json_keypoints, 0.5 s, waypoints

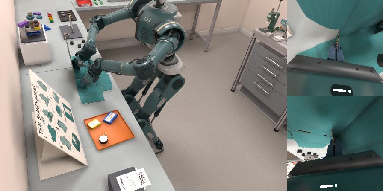R 522 -81 42, 35 -49 -80, 78 62 -4, 2. L 518 125 44, 47 -35 -81, -56 -83 3, 2. Base. Camera 641 1271 915, -32 -70 -64, -93 35 8
{"right": {"points": [480.0, -22.7, 138.0, 513.0, -88.1, 42.4, 530.5, -74.3, 41.6]}, "left": {"points": [461.2, 166.4, 141.0, 511.9, 115.6, 44.2, 524.2, 134.0, 43.6]}, "base": [0.0, 0.0, 0.000]}

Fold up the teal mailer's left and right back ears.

{"right": {"points": [468.5, -85.1, 154.3, 514.6, -112.2, 46.3, 519.6, -92.8, 45.5]}, "left": {"points": [478.7, 150.9, 153.0, 518.0, 112.0, 46.0, 526.7, 130.4, 44.5]}}
